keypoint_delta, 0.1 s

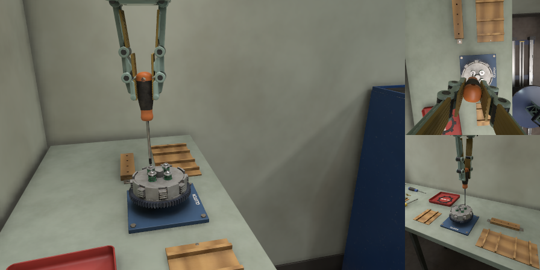R -119 119 660, 0 100 0, 100 0 5, 31. Base. Camera 395, 0 32 95, 100 0 0

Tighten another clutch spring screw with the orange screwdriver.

R501500499511500486486501514 B500500500
